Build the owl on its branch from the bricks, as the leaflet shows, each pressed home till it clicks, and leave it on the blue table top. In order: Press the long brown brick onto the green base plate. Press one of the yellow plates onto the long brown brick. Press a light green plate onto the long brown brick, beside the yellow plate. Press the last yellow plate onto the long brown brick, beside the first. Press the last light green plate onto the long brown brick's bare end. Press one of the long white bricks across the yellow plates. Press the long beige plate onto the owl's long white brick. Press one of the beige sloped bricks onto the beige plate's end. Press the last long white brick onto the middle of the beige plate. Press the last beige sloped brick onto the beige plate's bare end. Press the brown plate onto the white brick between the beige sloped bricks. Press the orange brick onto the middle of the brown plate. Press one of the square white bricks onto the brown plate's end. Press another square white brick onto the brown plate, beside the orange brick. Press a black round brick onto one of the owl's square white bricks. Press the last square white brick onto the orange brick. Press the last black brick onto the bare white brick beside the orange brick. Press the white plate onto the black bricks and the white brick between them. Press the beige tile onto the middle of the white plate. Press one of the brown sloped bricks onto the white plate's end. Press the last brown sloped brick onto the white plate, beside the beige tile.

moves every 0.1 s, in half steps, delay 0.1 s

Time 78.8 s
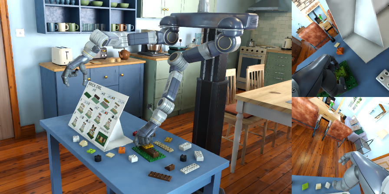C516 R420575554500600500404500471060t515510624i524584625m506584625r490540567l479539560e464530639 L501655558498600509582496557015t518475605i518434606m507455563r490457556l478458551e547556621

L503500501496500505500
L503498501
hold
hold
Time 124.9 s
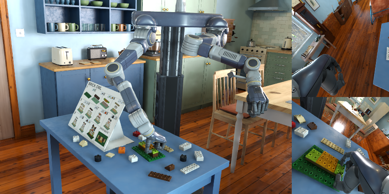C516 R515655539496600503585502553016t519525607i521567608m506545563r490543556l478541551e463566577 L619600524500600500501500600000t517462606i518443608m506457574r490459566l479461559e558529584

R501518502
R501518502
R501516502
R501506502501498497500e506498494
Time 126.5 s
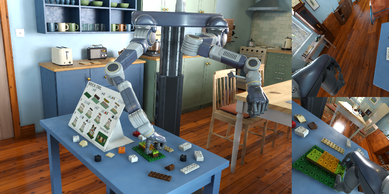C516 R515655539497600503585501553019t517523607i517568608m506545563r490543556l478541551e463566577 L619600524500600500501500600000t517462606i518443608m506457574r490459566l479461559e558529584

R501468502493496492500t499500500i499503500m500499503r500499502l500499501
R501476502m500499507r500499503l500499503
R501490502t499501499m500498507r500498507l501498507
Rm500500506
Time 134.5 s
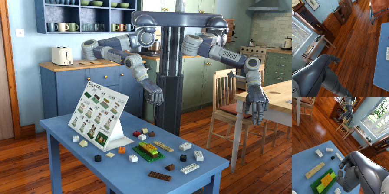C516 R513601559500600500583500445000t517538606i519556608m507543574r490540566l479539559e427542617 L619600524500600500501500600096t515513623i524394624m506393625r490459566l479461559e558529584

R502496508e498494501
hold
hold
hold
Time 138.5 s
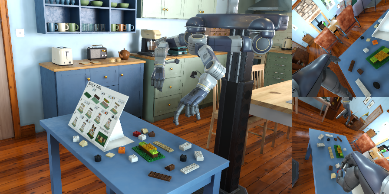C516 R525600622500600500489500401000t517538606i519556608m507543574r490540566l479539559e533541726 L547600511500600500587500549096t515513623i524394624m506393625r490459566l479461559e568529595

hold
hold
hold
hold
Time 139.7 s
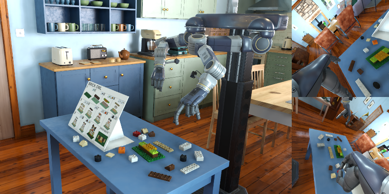C516 R525600623500600500489500401000t517538606i519556608m507543574r490540566l479539559e533541726 L547600512500600500587500549096t515513623i524394624m506393625r490459566l479461559e568529595

hold
hold
hold
hold
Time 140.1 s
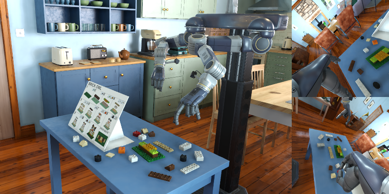C516 R525600623500600500489500401000t517538606i519556608m507543574r490540566l479539559e533541726 L547600512500600500587500549096t515513623i524394624m506393625r490459566l479461559e568529595

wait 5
L504502501t500497501i500503501m500502500
L513512510500506500500t500486501i500512501m500510500
L523526523500512500500t500489501i500514501m500513500
L531544535500516500500t500488500i500511500m500513500
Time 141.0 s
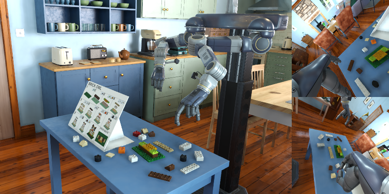C516 R525600623500600500489500401000t517538606i519556608m507543574r490540566l479539559e533541726 L548602513500600500589500546087t515503625i523403626m506400625r490459566l479461559e568529595

L537560541500520500500t500488500i500511500m500513501e506536512
L540570543500522500500t500487500i500511500m500512500
L541574545502524501500t500488500i500511500m500512500
L541576545502524501500t500491500i500503500m500504500
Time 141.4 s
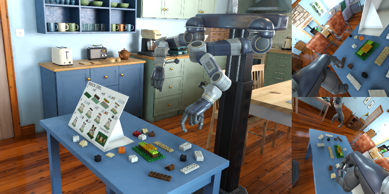C516 R525600623500600500489500401000t517538606i519556608m507543574r490540566l479539559e533541726 L555615522500600500595500532057t515489624i523418626m506417625r490459566l479461559e569538597

L540576543499524502500t500499500i500502500m500502500e518554506
L538576545499524502500t500496499i500504499m500504499e518550506
L538574545500524500500t501482496i499512498m500511497r500500498l500500498e521552506
L535568540501522498500t500495500i500503500m500503500r500501500l501500500e522548504
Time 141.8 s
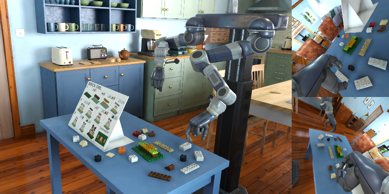C516 R525600623500600500489500401000t517538606i519556608m507543574r490540566l479539559e533541726 L564632532500600500599500514043t515482624i523424625m506423625r490459566l479461559e573550599

L528558532502518501500t500506501i501497501m500497501r500500501l500500501
L521542522502512501500i501494501
L515530514500508500500
L508518509500506500500
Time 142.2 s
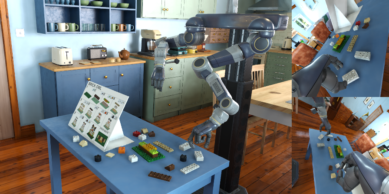C516 R525600623500600500489500401000t517538606i519556608m507543574r490540566l479539559e533541726 L569643538500600500600500502045t515482624i524423625m506423625r490460566l478461560e578559600

L505508504
L504502501
hold
L503500500
hold
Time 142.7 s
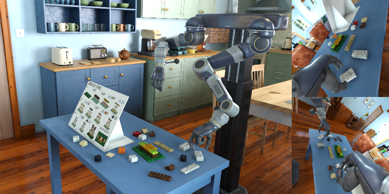C516 R525600623500600500489500401000t517538606i519556608m507543574r490540566l479539559e533541726 L570646539500600500600500500046t515483624i524423625m506423625r490460566l478461560e579561600

hold
L503514500
L502530501
L502536501e505512491
L503532500e505510491
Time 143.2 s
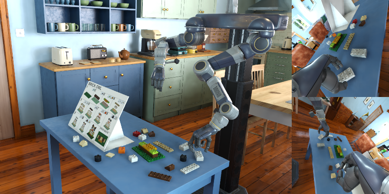C516 R525600623500600500489500401000t517538606i519556608m507543574r490540566l479539559e533541726 L569650540500600500600500500046t515484624i524423625m506423625r490460566l478461560e580563600

L503524500e505510494
L502516501498502499500e504506498
L503508500
L503504500500500500500
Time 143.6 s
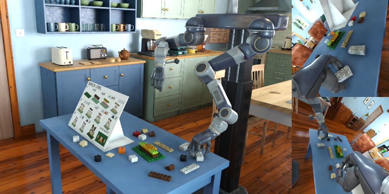C516 R525600623500600500489500401000t517538606i519556608m507543574r490540566l479539559e533541726 L570655540500600500600500499046t515484624i524423625m506423625r490460566l478461560e581565598

hold
hold
hold
Lt500491500i500509500m500508500
L502498501t500487500i500512500m500511500
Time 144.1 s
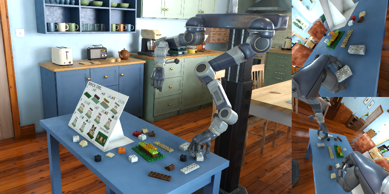C516 R525600623500600500489500401000t517538606i519556608m507543574r490540566l479539559e533541726 L570655540500600500600500499045t515483624i524423625m506423625r490460566l478461560e581565598

Lt500488500i500513500m500511500
Lt500497499i500503499m500501499
Lt502483495i498507497m500506497r500500498l501500498
Lt503468488i498514495m499512495r500500497
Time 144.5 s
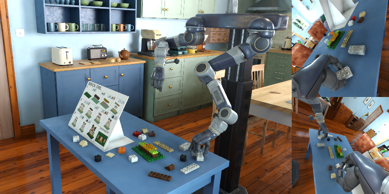C516 R525600623500600500489500401000t517538606i519556608m507543574r490540566l479539559e533541726 L570655540500600500600500499029t515475624i524433625m506431625r490460566l478461560e581565598

Lt504464485i497518494m499516494r500500497l501500497
Lr500500497
L500488497t505465485i498520494m499518493r500500497l500500498
L498470493500498500500i498521493r500500497l500500498
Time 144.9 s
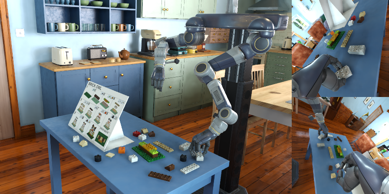C516 R525600623500600500489500401000t517538606i519556608m507543574r490540566l479539559e533541726 L570655540501600500600499499026t515472624i523432625m506432624r490460562l479461556e581565598

L484454485500494500500t504465485r500500497l500500498
L463444469500488500500e475460493
L446440458500484500500r500499497l500499498e470452487
L435442457500482500500e473450489
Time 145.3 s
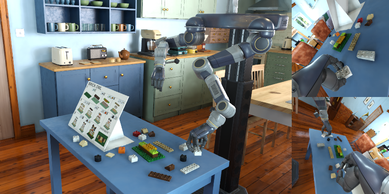C516 R525600623500600500489500401000t517538606i519556608m507543574r490540566l479539559e533541726 L564645535501600500600499506026t515473624i523432625m505432624r490460559l479460554e578560598

L426444465500482500500e476450494
L420446473500482500500r499499499l500499498e478448498
L417450483499482502500e484452505
L412452495499482502500e487452513
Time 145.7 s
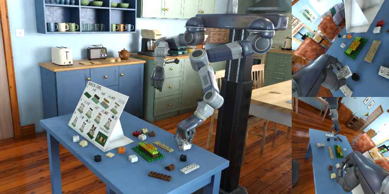C516 R525600623500600500489500401000t517538606i519556608m507543574r490540566l479539559e533541726 L546633527501600500598499520026t515473624i523432625m505432624r490458557l478459552e572549597

L410460511500482500500i498520493r500499499e491454521
L409470526500482500500e496460528
L414482542499482502500e500466530
L421498555499482502500
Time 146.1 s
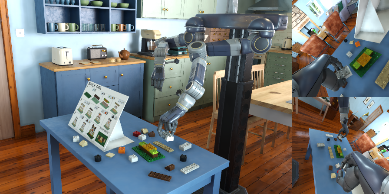C516 R525600623500600500489500401000t517538606i519556608m507543574r490540566l479539559e533541726 L526625531501600500594499533026t515473624i523432625m505432624r490458556l478459551e570539601

L431518563499482502500
L441540566499482502500
L459554557500482500500e504512505
L477560540500484500500e502522494
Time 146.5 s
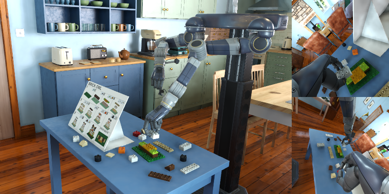C516 R525600623500600500489500401000t517538606i519556608m507543574r490540566l479539559e533541726 L511631545501600500589500545026t515473624i523432625m505432624r490458556l478459551e572537607

L487554523499488502500e508540499
L497542510499492502500e510542500
L502528504e506526495
L503516502502496501500
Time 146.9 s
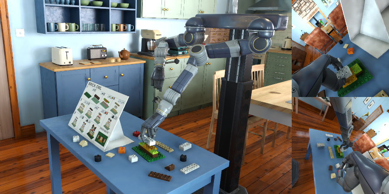C516 R525600623500600500489500401000t517538606i519556608m507543574r490540566l479539559e533541726 L508642549501600499585500552026t515473624i523432625m505432624r490458556l478459551e573544607

L504508501t503464484r500499500
hold
hold
hold
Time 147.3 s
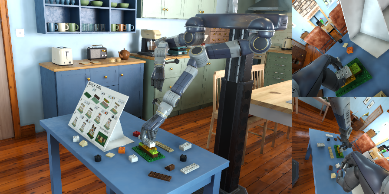C516 R525600623500600500489500401000t517538606i519556608m507543574r490540566l479539559e533541726 L508644549500600500584500554025t514473624i523432625m505432625r490457556l478459551e573545606

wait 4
L500502497
L496508495502498501500e503516492
L498510496e505522494
L503508500e506518499
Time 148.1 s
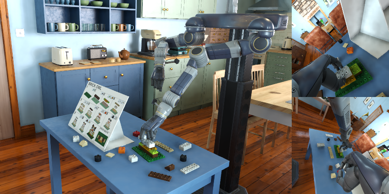C516 R525600623500600500489500401000t517538606i519556608m507543574r490540566l479539559e533541726 L508645549500600501584500554025t514473624i523432625m505432625r490457556l478459551e573547605

L503504500
L504504501
L503502500
hold
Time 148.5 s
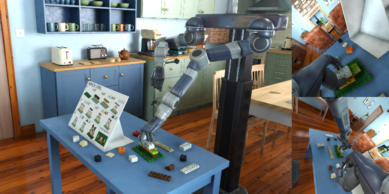C516 R525600623500600500489500401000t517538606i519556608m507543574r490540566l479539559e533541726 L507646549500600501584500554025t514472624i523432625m505432625r490457556l478459551e574549605

hold
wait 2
L503504500
L503510500
L504516498
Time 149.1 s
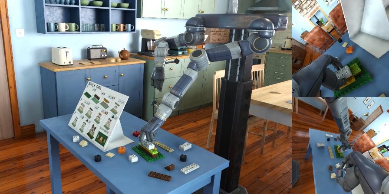C516 R525600623500600500489500401000t517538606i519556608m507543574r490540566l479539559e533541726 L507647549500600501584500554025t514473624i523433625m505432624r490457556l478459551e574549605

L506522499
L506526499
L506526499
L506526499
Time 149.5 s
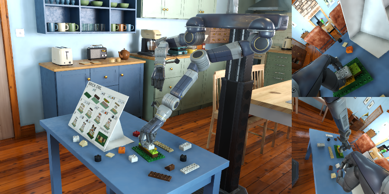C516 R525600623500600500489500401000t517538606i519556608m507543574r490540566l479539559e533541726 L507648549499600500584500554025t514473624i523433625m505433624r490457556l478459551e575551604

L506524499
L506512499
L506502499
L506500499
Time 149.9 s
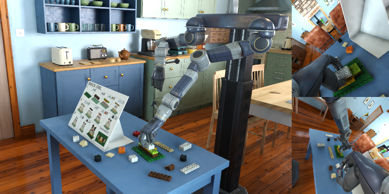C516 R525600623500600500489500401000t517538606i519556608m507543574r490540566l479539559e533541726 L507647549500600501584500554025t514473624i523433625m505433624r490457556l478459551e575551604

hold
hold
hold
hold
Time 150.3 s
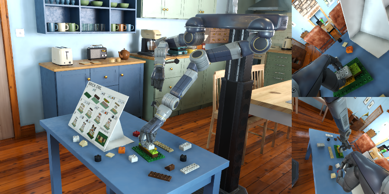C516 R525600623500600500489500401000t517538606i519556608m507543574r490540566l479539559e533541726 L507647549500600501584500554025t514473624i523433625m505433624r490457556l478459551e575550605

L504510501
L506520499
L506526499500500500500
L506532499
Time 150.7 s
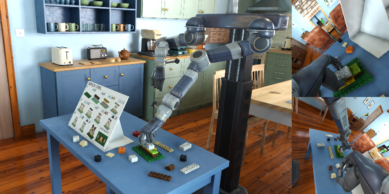C516 R525600623500600500489500401000t517538606i519556608m507543574r490540566l479539559e533541726 L507648549499600500584501554025t514473624i523433625m505433624r490457556l478459551e575551604

L506534499
L506532499
L506516499e500502497
L506502499e498492503
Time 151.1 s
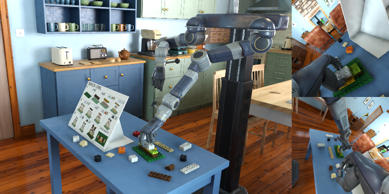C516 R526600623500600500489500401000t517538606i519556608m507543574r490540566l479539559e533541726 L507648549499600500584500555025t514473623i523433625m505433624r490457556l478459551e575551604

L506500499
hold
hold
hold
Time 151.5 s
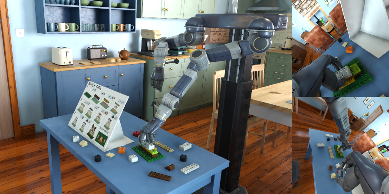C516 R525600623500600500489500401000t517538606i519556608m507543574r490540566l479539559e533541726 L507647549500600501584500555025t514473623i523433625m505433624r490457556l478459551e574550605

hold
Lt504472490i499514496m500513495
L503500500t501490498i500505499m500504499
Lt500501500i500499500m500499500
L503498500t500502500i500498500m500498500
Lt500502500i500497500m500497500
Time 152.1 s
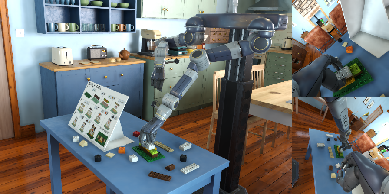C516 R525600623500600500489500401000t517538606i519556608m507543574r490540566l479539559e533541726 L507647549500600500584500554028t514475624i523432625m505432624r490457556l478459551e575550605

L503494500t500503500i500496500m500496500
L504472501499502502500t500508500i500494500m500493500r500502503l500500503
L507452501497504500500t501506500m501496500r500501503l500501503
L507462501r500502506l501502506
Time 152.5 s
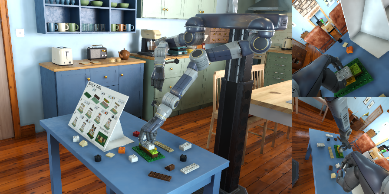C516 R525600623500600500489500401000t517538606i519556608m507543574r490540566l479539559e533541726 L507645549499600500584500554038t514479624i523427625m505426624r490457557l478459552e574548606

Lt501500501m501500501r500500504l500501503
Lr500500504l500500503
Lr500500502l500500502
Lr500500502
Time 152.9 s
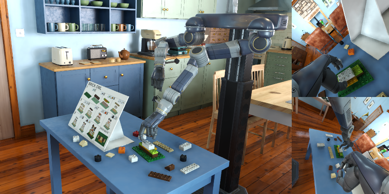C516 R525600623500600500489500401000t517538606i519556608m507543574r490540566l479539559e533541726 L508640549500600499585501553043t515483624i523425625m507424625r490459563l478460557e574546609

Ll501500501
Lt500491500i500508500m500509500r500501502l501500502
L505500496t500487500i500511500m500512500
L506500495t500487500i500511500m500513500
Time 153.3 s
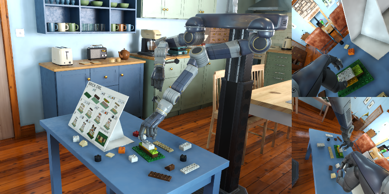C516 R525600623500600500489500401000t517538606i519556608m507543574r490540566l479539559e533541726 L508640549500600499585500553039t515480625i523427625m507427626r490459565l479460559e574546609

L508500493t500488500i500512500m500511500
L506500495t501491497i500504499m499504498r500500499l500500499
L506500495t500498500i500502500m500503500r499500500l500501500
L506500495t500495498i500503499m500504499r500500499
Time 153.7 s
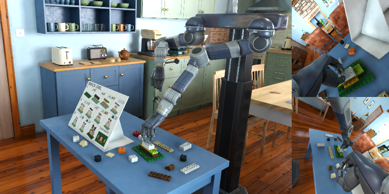C516 R525600623500600500489500401000t517538606i519556608m507543574r490540566l479539559e533541726 L509641548500600499585501553008t515464624i524441625m506441625r490460566l479461560e574546608

Lt502482493i498510497m500510496r500500498l500500498
Lt500499500i499500500m500501500r500500501l501500500
Lt501492497i499503499m499504498r500500499l500499499
Lt499508503i501499501m500496502r500500501l500500501
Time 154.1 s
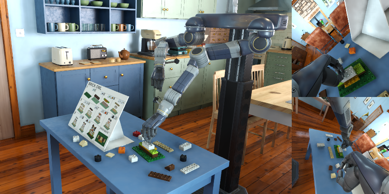C516 R525600623500600500489500401000t517538606i519556608m507543574r490540566l479539559e533541726 L509641547500600499585500553000t516457622i522444624m506446624r490460565l479461559e574547608

Lt500498500i500501500m500501500r500500499l500500499
L503502500t499507503i501499502m500497502r500500501l500500501
L503508500i501499501m500498501
L503514500
